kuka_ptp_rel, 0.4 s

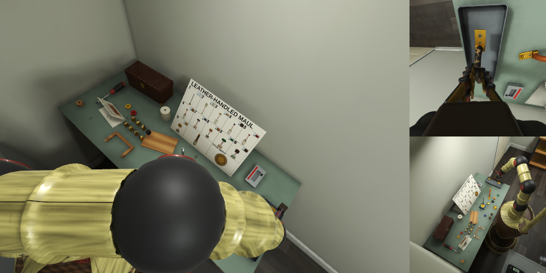R joints 80 10 55 83 40 11 89, 175 -605 98, 19 -35 -92, 48 85 -23, 13. Torso joints 238. Base. Camera 54 -276 886, 50 0 -87, 20 -97 12

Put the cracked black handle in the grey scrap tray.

PTP_REL {A1 0.20, A2 0.17, A3 0.73, A4 -0.77, A5 0.54, A6 -0.02, A7 -0.73}
GRIP(0.1)
